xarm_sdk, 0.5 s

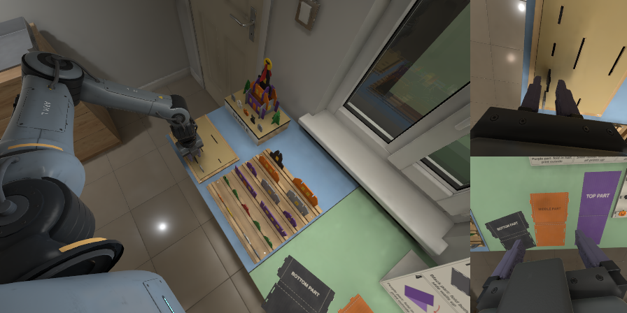R 370 -385 254, 0 0 -100, 0 -100 0, 94. L 343 464 60, 0 0 -100, 99 -15 0, 28. Base. Head 47 63. Camera 203 47 838, 31 34 -89, 74 -68 0
right.set_servo_cartesian([370.4, -385.0, 254.1, -179.8, -0.1, 0.0])
right.set_gripper_position(850)
left.set_servo_cartesian([342.5, 463.7, 59.7, 179.8, -0.1, 81.2])
left.set_gripper_position(258)
base.move(0.0, 0.0, 0.0)
head.move(47.5, 62.9)

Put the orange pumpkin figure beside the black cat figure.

right.set_servo_cartesian([370.5, -385.1, 254.2, -179.8, -0.1, 0.0])
left.set_servo_cartesian([335.3, 416.2, 86.2, 179.9, -0.1, 81.2])
head.move(47.4, 62.9)
